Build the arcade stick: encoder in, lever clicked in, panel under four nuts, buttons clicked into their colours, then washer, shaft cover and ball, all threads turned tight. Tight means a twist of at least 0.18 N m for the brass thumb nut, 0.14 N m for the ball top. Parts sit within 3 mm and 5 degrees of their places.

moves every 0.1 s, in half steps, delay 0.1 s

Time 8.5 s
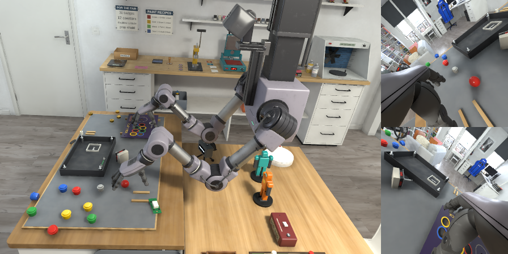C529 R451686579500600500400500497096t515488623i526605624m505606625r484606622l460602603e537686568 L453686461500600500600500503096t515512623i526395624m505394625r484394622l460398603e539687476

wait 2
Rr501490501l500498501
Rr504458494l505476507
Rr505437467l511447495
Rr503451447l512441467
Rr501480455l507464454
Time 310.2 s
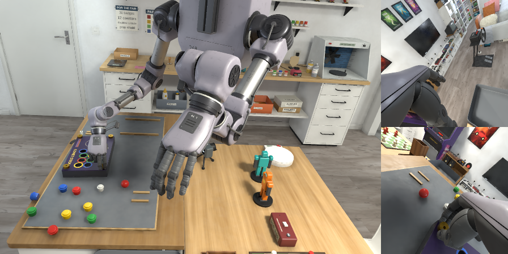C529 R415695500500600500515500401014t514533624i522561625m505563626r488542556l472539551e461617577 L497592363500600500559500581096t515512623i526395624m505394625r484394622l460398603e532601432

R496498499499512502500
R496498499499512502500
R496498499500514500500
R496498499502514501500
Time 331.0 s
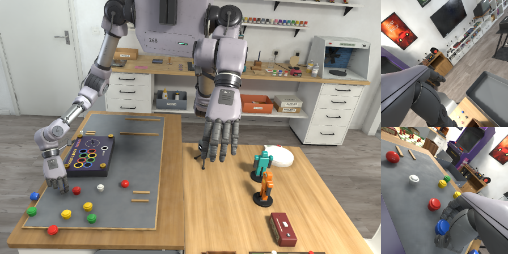C529 R380705471500600500553500415029t515524624i522568625m505567625r489540566l473538559e399621553 L518592394500600500521500598096t515512623i526395624m505394625r484394622l460398603e522601471

Rt500499500i500496500m500500499
Ri500495500m500501499
R500496500t500505499i500499500m500497499
R500478500t501512498i500499499m500494499r500500498l500500498
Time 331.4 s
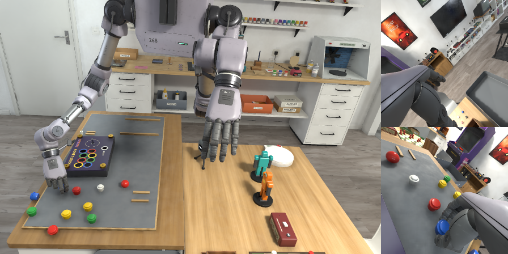C529 R380705471500600500553500415028t515523625i522565625m505566625r489540566l473538559e399621553 L518592394500600500521500598096t515512623i526395624m505394625r484394622l460398603e522601471

R500456506t501510498m500495499r500500497
R500432525500496500500t501509498i500497499m500495499r500500497l500500497
R500422549498492499500i500495499m500494498r500500497
R502436575498488499500t501509498m500493498r500500497l500500498
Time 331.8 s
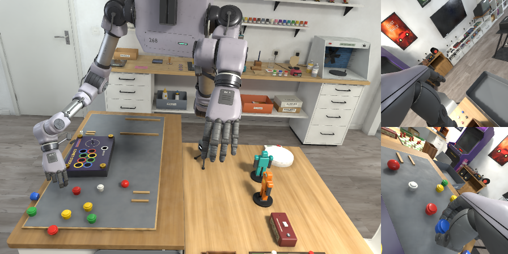C529 R380696473500600500554500416024t515527624i522566625m505565625r489540563l473538557e397619561 L518591393500600500521500598096t515512623i526395624m505394625r484394622l460398603e522601471

R507458593499484497500t501511497i500494498m500493497r500500497l500500498
R508480602499482497500m500493497r500501497l500500498
R505494609499482497500r500501497l500501498
R505504609499482497500i500495499l500501498
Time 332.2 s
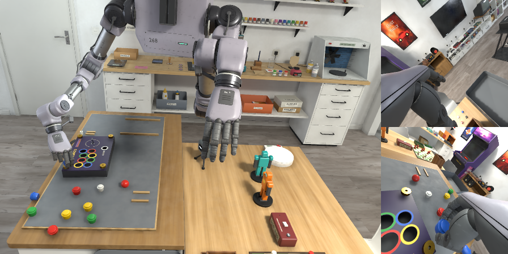C529 R381685495500600498564499423023t515527624i522565625m505564625r488541558l473538554e383604586 L518592394500600500521500598096t515512623i526395624m505394625r484394622l460398603e522601471

R505508609499482497500r500501498l500501498
R506514608499482497500
R505520605499482497500
R504518582499486497500t500511498r500501499l500501499
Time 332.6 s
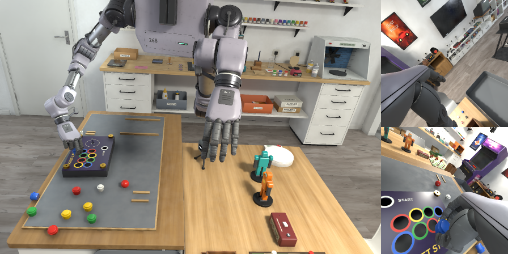C529 R382688518502600497574497432023t515527624i522565625m505564625r488542556l473539552e375589597 L518592394500600500521500598096t515512623i526395624m505394625r484394622l460398603e522601471

R502512556501490498500
R502508530
R501504511
hold
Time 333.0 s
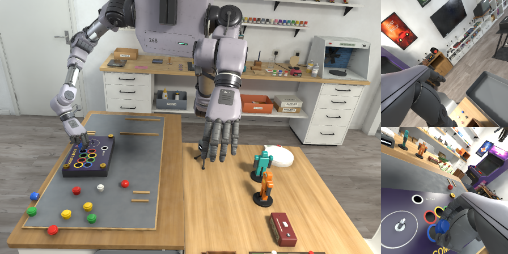C529 R383690529503600497578496437023t515526624i522565625m505564625r488543555l472540551e373586599 L518592394500600500521500598096t515512623i526395624m505394625r484394622l460398603e522601471

hold
R500508500497500503500
R499516502494500504500
R499520502494500504500
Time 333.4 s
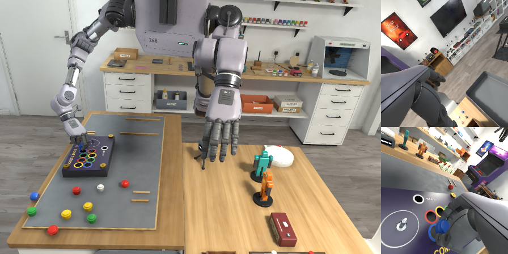C529 R383691529502600496578496437023t515526624i522565625m505564625r488543555l472540551e375587599 L518592393500600500521500598096t515512623i526395624m505394625r484394622l460398603e522601471

R500520500
R500514500
hold
hold
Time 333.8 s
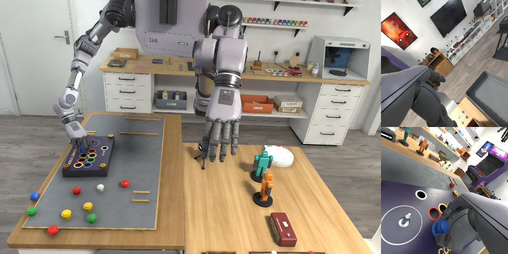C529 R383695529501600494578496437023t515526624i522565625m505564625r488543555l472540551e378590600 L518592394500600500521500598096t515512623i526395624m505394625r484394622l460398603e522601471

hold
Rt501509498i500497499m500495498
Rt500503500i500499500m500498500
Rt500499500i500501500m500501500
hold
Rt500499500i500501500
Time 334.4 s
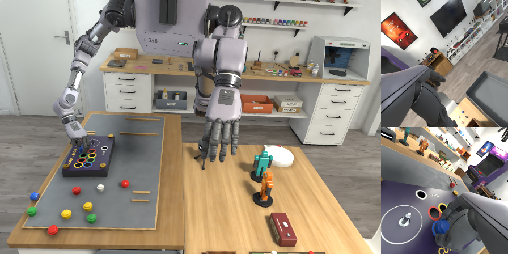C529 R383695529500600494578496437025t515525624i522566625m505565625r488543555l472540551e377590600 L518592394500600500521500598096t515512623i526395624m505394625r484394622l460398603e522601471

Rt500499500i500501500m500501500
Rt500497500i500503500m500503500
Rt500492500i501507500m500509500r500499503l500499502
Rt500491500r500497506l500498505
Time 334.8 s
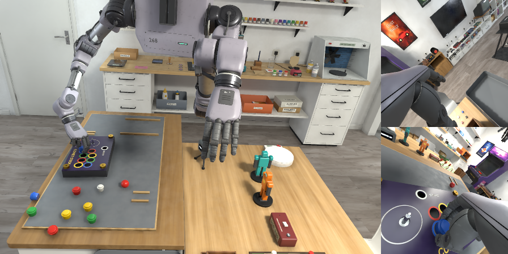C529 R383695529500600494578496437030t515524624i522569625m505568625r488543555l472540551e377590600 L518592393500600500521500598096t515512623i526395624m505394625r484394622l460398603e522601471

Rt500492500r500498507l501498505
R500500500t501494500i500502500r500499506l500499505
Rr500500504l500500504
Rt501498500r500500503
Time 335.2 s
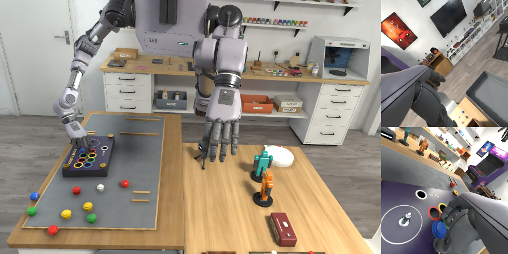C529 R383695529500600494578496437045t515515624i523574625m505575625r489540564l473538558e377590600 L518592393500600500521500598096t515512623i526395624m505394625r484394622l460398603e522601471

R500492500t500500501l500500501
R500486500t500501500
R500484500t500504500
R502484501t500504500
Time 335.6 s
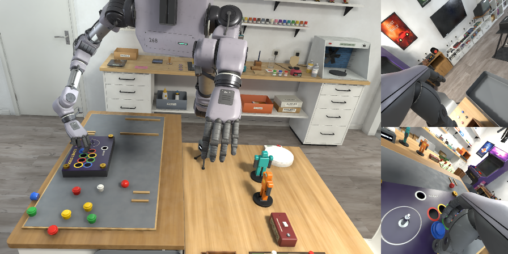C529 R382693529500600494578496437045t516515624i523575625m505575625r489540566l473538559e375587600 L518592394500600500521500598096t515512623i526395624m505394625r484394622l460398603e522601471

R500490500
hold
Rt499501500
hold
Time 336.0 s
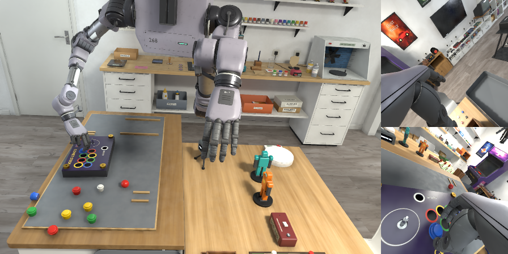C529 R383691529500600494578496437042t516518625i523575625m505575625r489540566l473538559e374586600 L518592393500600500521500598096t515512623i526395624m505394625r484394622l460398603e522601471

hold
R512500489502500501500
R523500480506500500500
R529504476508500501500
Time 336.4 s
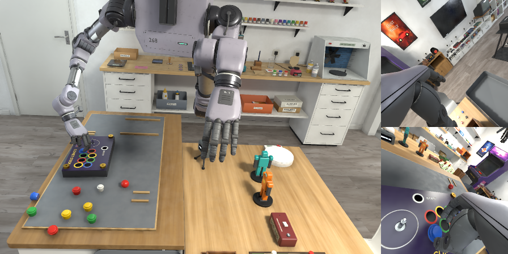C529 R385691527500600496578497437041t515519625i523575625m505575625r489540566l473538559e377589600 L518592394500600500521500598096t515512623i526395624m505394625r484394622l460398603e522601471

R523512480508500501500
R515518488
R506524496
R504528501t500503500
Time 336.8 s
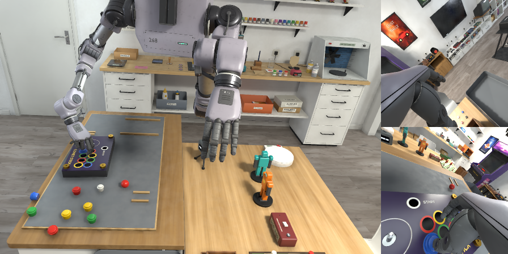C529 R388693524499600500578501437044t516515624i523575625m505575625r489540566l473538559e383595599 L518592394500600500521500598096t515512623i526395624m505394625r484394622l460398603e522601471

R505532504t499504500
R505534504t498505500
R505532504t498506501
Rt497506501
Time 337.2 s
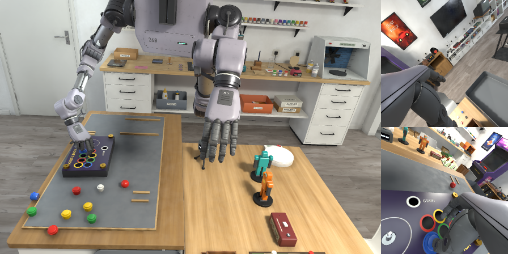C529 R388693524497600502577504437044t517516623i523575625m505575625r489540566l473538559e385597599 L518592394500600500521500598096t515512623i526395624m505394625r484394622l460398603e522601471

Rt497507501
R507528504
R505510504t496507501
R505492497t496508501
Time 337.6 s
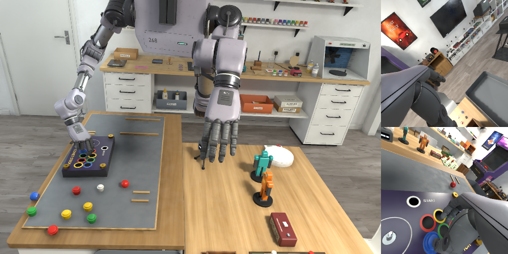C529 R388693524497600503578504437043t515517624i523575625m505575625r489540566l473538559e384596600 L518592394500600500521500598096t515512623i526395624m505394625r484394622l460398603e522602471

R507476467494502494500
R507466430t500502500
R508472408497502497500t502497500
R508488401499504497500t502496500
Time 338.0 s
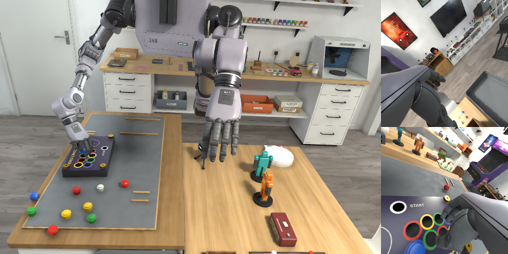C529 R389687512499600500577500436038t514522625i523575625m505575625r489540566l473538559e384600594 L518591393500600500521500598096t515512623i526395624m505394625r484394622l460398603e522601471

R509494398
R510498396500504500500
R507506399
R508518401500504500500
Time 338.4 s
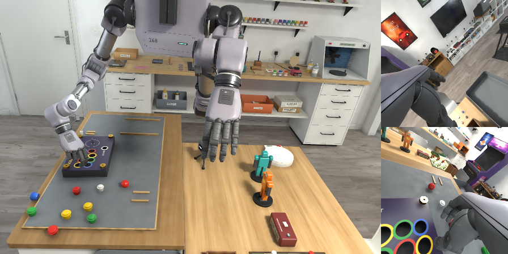C529 R392687489500600500575500434040t515520625i523575625m505575625r489540566l473538559e394615576 L518591394500600500521500598096t515512623i526395624m505394625r484394622l460398603e522601471

R507528403
R508536408499504502500
R506530426
R504520451
